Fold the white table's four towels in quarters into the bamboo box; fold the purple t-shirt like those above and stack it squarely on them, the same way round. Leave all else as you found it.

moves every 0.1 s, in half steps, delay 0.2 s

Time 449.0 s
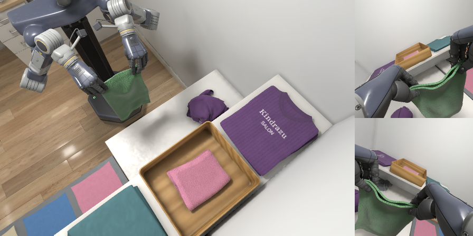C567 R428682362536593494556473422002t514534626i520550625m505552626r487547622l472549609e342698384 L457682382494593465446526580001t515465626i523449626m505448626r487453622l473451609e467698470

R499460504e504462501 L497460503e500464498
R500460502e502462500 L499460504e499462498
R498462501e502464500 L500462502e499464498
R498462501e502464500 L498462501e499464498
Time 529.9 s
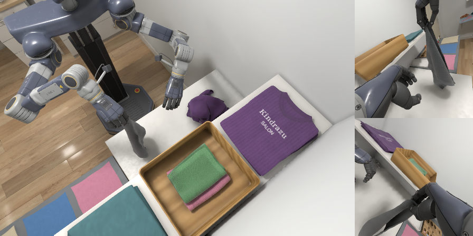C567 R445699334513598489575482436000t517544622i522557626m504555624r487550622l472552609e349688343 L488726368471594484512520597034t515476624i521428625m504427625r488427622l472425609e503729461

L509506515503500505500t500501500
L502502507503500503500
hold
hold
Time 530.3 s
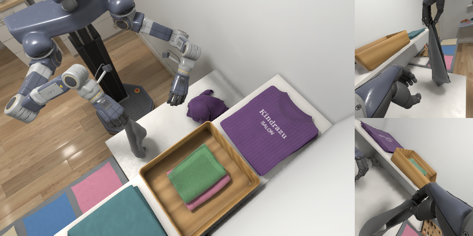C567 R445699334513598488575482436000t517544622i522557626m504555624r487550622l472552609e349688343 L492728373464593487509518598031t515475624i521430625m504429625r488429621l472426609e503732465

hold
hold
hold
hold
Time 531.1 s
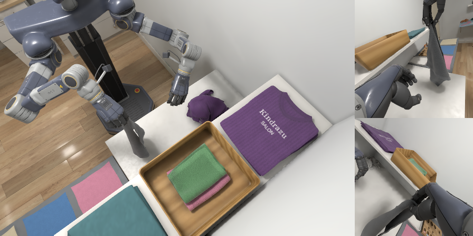C567 R445699334513598488575482436000t517544622i522557626m504555624r487550622l472552609e349688343 L492728372464593487509517598032t515477624i521430625m504429625r488429621l472426609e503732465

hold
hold
hold
hold
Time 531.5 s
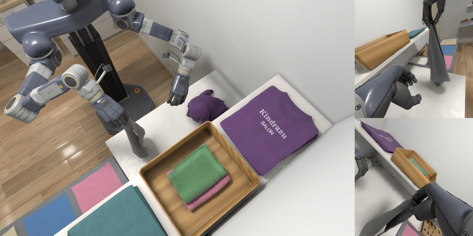C567 R445699334513598488575482436000t517544622i522557626m504555624r487550622l472552609e349688343 L492728372464593487509517598032t515477624i521430625m504429625r488429621l472426609e503732465

hold
hold
hold
hold
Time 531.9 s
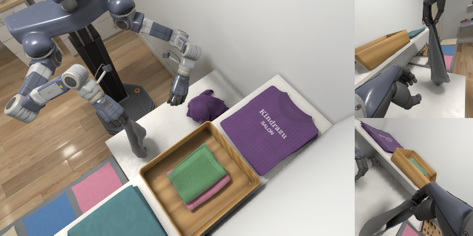C567 R445699334513598488575482436000t517544622i522557626m504555624r487550622l472552609e349688343 L492728372464593487509517598032t515477624i521430625m504429625r488429621l472426609e503732465

hold
hold
hold
hold
hold
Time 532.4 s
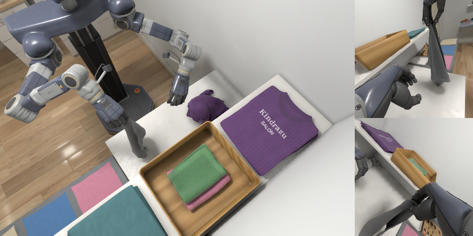C567 R445699334513598488575482436000t517544622i522557626m504555624r487550622l472552609e349688343 L492728372464593487509517598032t515477624i521430625m504429625r488429621l472426609e503732465

hold
hold
hold
hold
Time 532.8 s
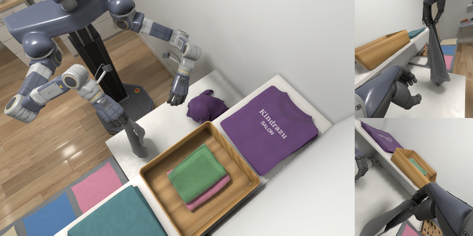C567 R445699334513598488575482436000t517544622i522557626m504555624r487550622l472552609e349688343 L492728372464593487509517598032t515477624i521430625m504429625r488429621l472426609e503732465

R498498501500498500500 L496500499500500502500
R498498501500494500500 L495502497499498504500
R496500501500490500500 L495504495501498506500
R496500501500486500500 L493506494500498508500
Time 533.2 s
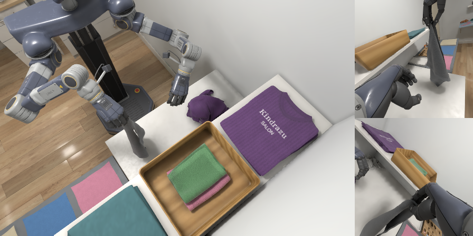C567 R445699334514598489576482438000t517544622i522557626m504555624r487550622l472552609e349689343 L492728372463592487508518598032t515477624i521430625m504429625r488429621l472426609e503732465

R496498499500482498500 L492508492502496511500
R496498499500480498500 L492510490502496511500
R496498501500478500500e494512499 L493512488501496513500
R498498501500478500500 L495512488501496513500
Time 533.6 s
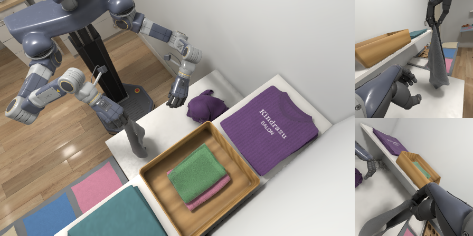C567 R445699334515598491584482448000t517544622i522557626m504555624r487550622l472552609e347692342 L490730370456589487504517598032t515477624i521430625m504429625r488429621l472426609e502734464

R498498501500480500500 L495512488501496513500
R496498501500480500500 L492512490503496513500
R496498499500478500500 L492512490503496513500
R496500499500478500500 L492510490501496513500
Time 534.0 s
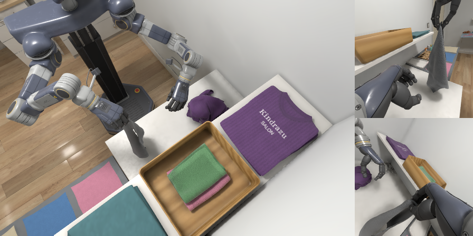C567 R445699334516598493590482461000t517544622i522557626m504555624r487550622l472552609e346694342 L489732367449585486500516599032t515477624i521430625m504429625r488429621l472426609e501736463

R498498501500478500500 L492510490501496513500
R498498501500480500500 L492512490501496513500
R498498501500480500500 L493512488501496513500
R498498501500478500500 L493512488501496513500
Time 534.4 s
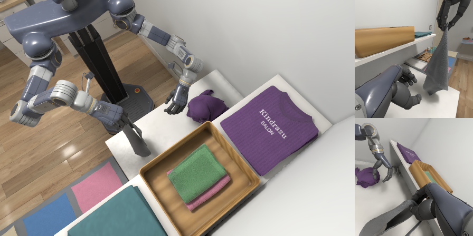C567 R444699333517598496596483478000t517544622i522557626m504555624r487550622l472552609e347698342 L487735364440579485495515599032t515477624i521430625m504429625r488429621l472426609e499739461

R496500501500478500500e506504499 L492512490501496513500
R496500501500480498500 L494512490501496513500
R496498501500480498500 L492510490501496513500
R498498501500478500500 L492510490501496513500
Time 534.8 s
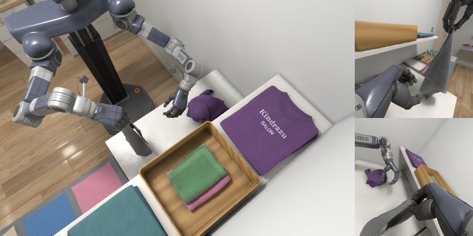C567 R444699333518598499598482494000t517544622i522557626m504555624r487550622l472552609e348699342 L486738361433572484491513599032t515477624i521430625m504429625r488429621l472426609e497742460

R498498500500478500500 L492512490501496513500
R498498501500480500500 L492512490503496513500
R498498501500480500500 L492512490503496513500
R498498501498478500500 L492512490501496513500
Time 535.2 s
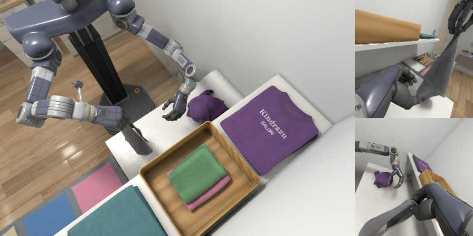C567 R444699333518598502598482510000t517544622i522557626m504554624r487550622l472552609e351701342 L484740358426565483487510599032t515477624i521430625m504429625r488429621l472426609e495744458

R496500501500478500500 L492512490501496513500e495506497
R498498501500480500500 L493510488501496513500
R498498501500480500500 L494512490501496513500
R498498501500478500500 L492512490501496513500
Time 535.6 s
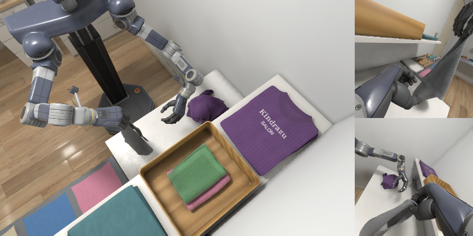C567 R444699333517598505595482525000t517544622i522557626m504554624r487550622l472552609e354701342 L483743356421559482483508598032t515477624i521430625m504429625r488429621l472426609e494746458

R498498501500478500500 L492510490501496513500
R498498500500480500500 L492512490501496513500
R498498501500480500500 L492512490501496513500
R496498501498478500500 L492512490501496513500
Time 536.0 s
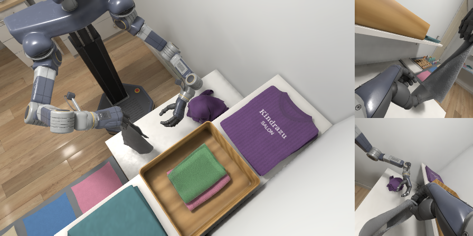C567 R444699333516598508590482540000t517544622i522557626m504554624r487550622l472552609e358700342 L482745353416551480480506598032t515477624i521430625m504429625r488429621l472426609e492748457

R498500501498478500500 L492512490503496513500
R498500501500480500500 L490512489503496513500
R498498501500482502500e523478506 L492510492501496513500
R498498501500484500500 L494508492500496510500
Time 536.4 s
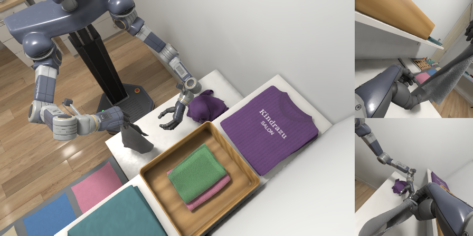C567 R443699333515598510581482556000t517544622i522557626m504554624r487550622l472552609e364698343 L480748349412541478476501597032t515477624i521430625m504429625r488429621l472426609e489751455

R497498503500488500500 L495504495501498506500
R498498501500494500500 L496504499501498504500
R498498501
hold
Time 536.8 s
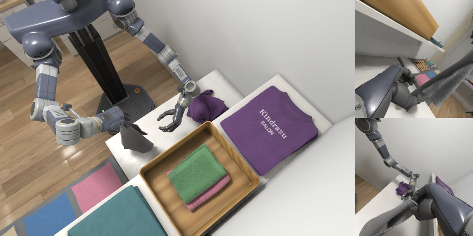C567 R443699332514598512576482563000t517544622i522557626m504554624r487550622l472552609e367695344 L479750348410536476474499597032t515477624i521430625m504429625r488429621l472426609e487752454

hold
hold
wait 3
L498498501
hold
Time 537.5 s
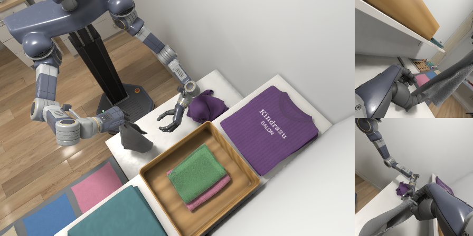C567 R443699332514598512576482563000t517544622i522557626m504554624r487550622l472552609e367695344 L479750348410536476474499596032t515477624i521430625m504429625r488429621l472426609e487752455

hold
hold
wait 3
L496500499500502500500
L491502496m500501500r500501500l500501500
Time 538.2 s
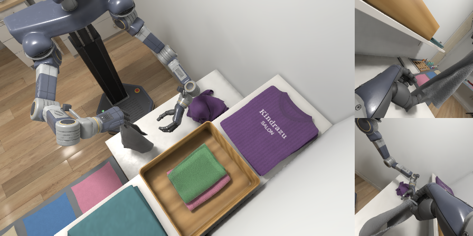C567 R443699332514598512576482563000t517544622i522557626m504554624r487550622l472552609e367695344 L479750348410536476474499596032t515477624i521430625m504429625r488429621l472426609e487752454

L482504489500504500500t500495499i500502499m500502499
L473506483502506499500t500501500i499500500m500501500l500502500
L470508478502508499500t501494499i500503500m500502500
L466512477502508500500t500501501i500500501m500501501r500501500
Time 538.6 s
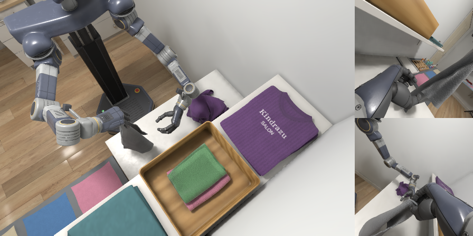C567 R443699332514598512576482563000t517544622i522557626m504554624r487550622l472552609e367695344 L476751345409536479477499597029t515474624i521431625m504431625r488430621l472427609e487751451

L466512477502508500500t500495500i500502500m500501500
L466512479502508499500t500502501i500499500r500501500l500501500
L465512481502508499500t500501500i500501500
L467512484r500501500
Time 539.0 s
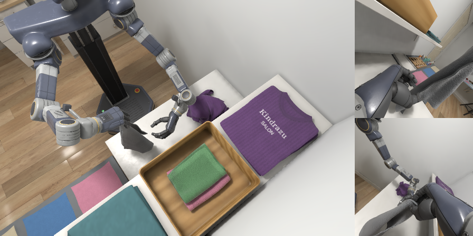C567 R443699332514598512576482563000t517544622i522557626m504554624r487550622l472552609e367695344 L469754340408537486483497599025t515472624i521432625m504432625r488431621l472429609e485749445

L466512488500502500500e495498488
L463514493t500499500l501501500
L463512499m500501500
L466510504
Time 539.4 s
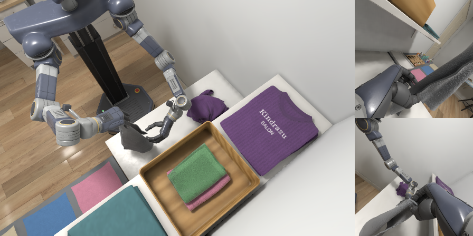C567 R443699332514598512576482563000t517544622i522557626m504554624r487550622l472552609e367695344 L461757336408537488486496599027t515474624i521433625m504432625r488432621l472429609e483750443

L476508504
L487502503t500501500
L493500502
hold
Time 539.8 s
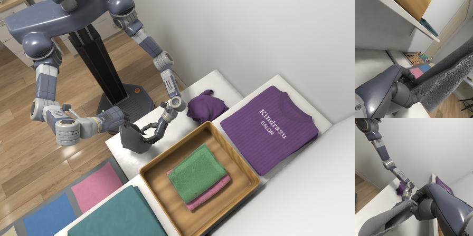C567 R443699332514598512576482563000t517544622i522557626m504554624r487550622l472552609e367695344 L456759337408537488486496599025t515473624i521433625m504433625r488432621l473430609e481752444

hold
Lt500499500i500501500r500507500l500506500
Lt501491498i500505499m500502499
Lt501483496i500509498m500505499
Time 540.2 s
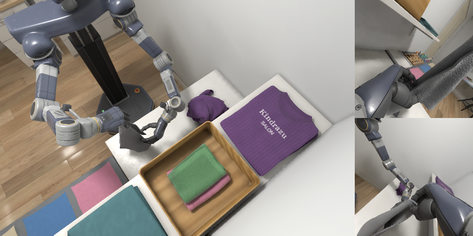C567 R443699332514598512576482563000t517544622i522557626m504554624r487550622l472552609e367695344 L456759336408537488486496599026t515474624i521433625m504433625r488433621l473431609e481752444

Lt502480494i500511497m500506498l500502500
Lt501485495m500505499r500502500l500502500
Lt501490496i499507498m500504499r500503500l500503500
hold
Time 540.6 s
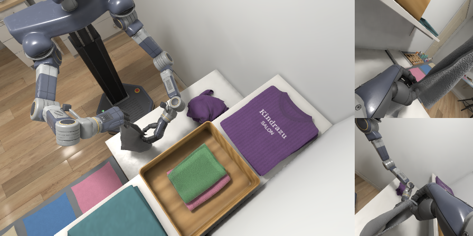C567 R443699332514598512576482563000t517544622i522557626m504554624r487550622l472552609e367695344 L456759336408537488486496599006t516460621i521440624m504438624r488438621l473436609e481752444

Lt501490496m500504499l500502500
Li500508498r500502500l500502500
hold
Lt501489496i500509497m501503499l500502500
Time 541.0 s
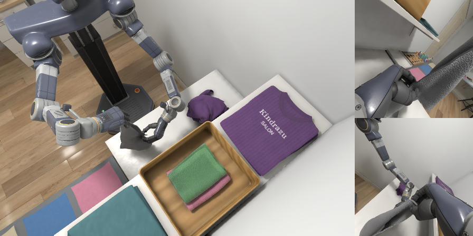C567 R443699332514598512576482563000t517544622i522557626m504554624r487550622l472552609e367695344 L456759336408537488486496599004t516459621i520440624m504440624r488441621l473439609e481752444

Lm501504499r500501500
Lt501488496
Li500509497m500504499r500501500l500501500
Li500510497
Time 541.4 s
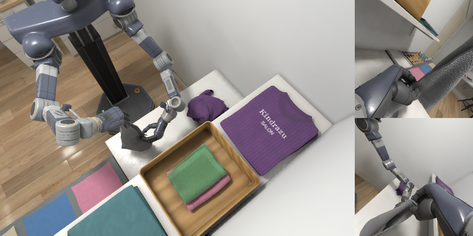C567 R443699332514598512576482563000t517544622i522557626m504554624r487550622l472552609e367695344 L456759336408537488486496599004t516459621i521440624m504441624r488443621l473441609e481752444

Lt501488495r500501500
Lm500505499l500501500
Lt501487495r500501500
hold
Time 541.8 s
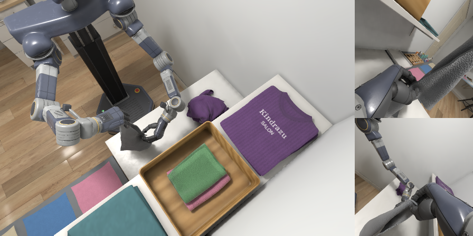C567 R443699332514598512576482563000t517544622i522557626m504554624r487550622l472552609e367695344 L456759336408537488486496599003t516459622i522440625m504441624r488444621l473442609e481752444

Li499511497r500501500l500501500
Lt501486495m500505498
Lr500501500l500501500
Lt501485494i499512496m500505498r500502500l500501500
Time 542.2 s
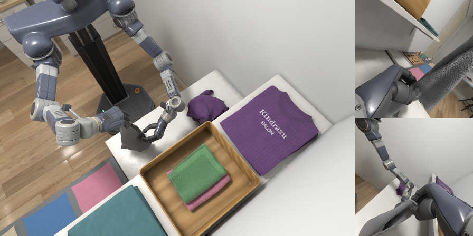C567 R443699332514598512576482563000t517544622i522557626m504554624r487550622l472552609e367695344 L456759336408537488486496599003t516459622i521441625m504442625r488445621l473443609e481752444

Lm500506498l500502500
Lt501485494
Lt501484494
Li499513496
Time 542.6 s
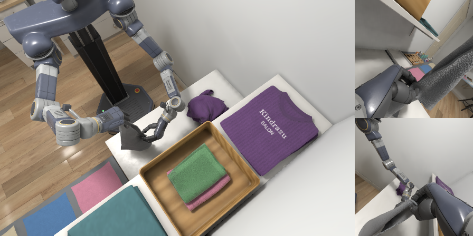C567 R443699332514598512576482563000t517544622i522557626m504554624r487550622l472552609e367695344 L456759336408537488486496599003t516459623i521441626m504442625r488447621l473445609e481752444

Lr500501500
Lt501483493m501506497l500501500
Li499513495r500501500
Lm501507498
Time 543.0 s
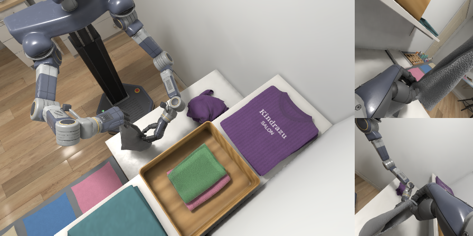C567 R443699332514598512576482563000t517544622i522557626m504554624r487550622l472552609e367695344 L456759336408537488486496599002t516460623i521441626m504443625r488448621l473446609e481752444

hold
hold
Li500514495m500506497r500501500l500501500
hold
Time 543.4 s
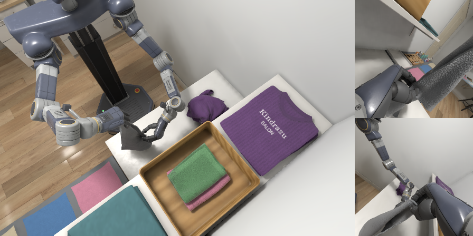C567 R443699332514598512576482563000t517544622i522557626m504554624r487550622l472552609e367695344 L456759336408537488486496599002t516460623i521442626m504443626r488448621l473447609e481752444

Lt501482493i499514495
hold
hold
Lm500507497
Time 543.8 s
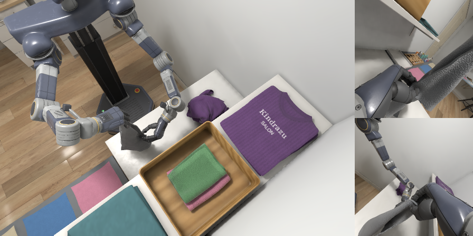C567 R443699332514598512576482563000t517544622i522557626m504554624r487550622l472552609e367695344 L456759336408537488486496599002t516460623i521442626m504443626r488449621l473447609e481752444

hold
hold
hold
Lr500501500
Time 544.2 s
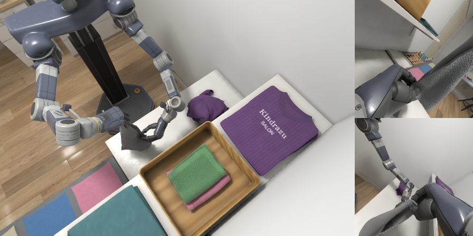C567 R443699332514598512576482563000t517544622i522557626m504554624r487550622l472552609e367695344 L456759336408537488486496599002t516460623i521441626m504443626r488449621l473447609e481752444

hold
hold
hold
L501498504500500498500
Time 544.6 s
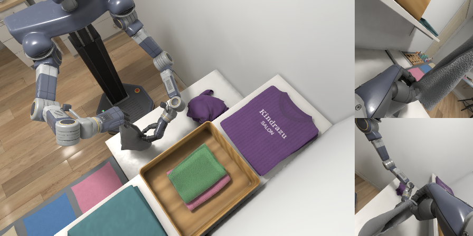C567 R443699332514598512576482563000t517544622i522557626m504554624r487550622l472552609e367695344 L456759336408537488486496599002t516460623i521441626m503443626r488450621l473447609e481752444

R500500502500504500500 L504494507499498496500
R500500502500512500500 L510490511500498492500
R498500500499516498500 L515488516499496487500
R496500499499518496500 L520482517498496485500
R498500500501522496500 L522480518500496484500
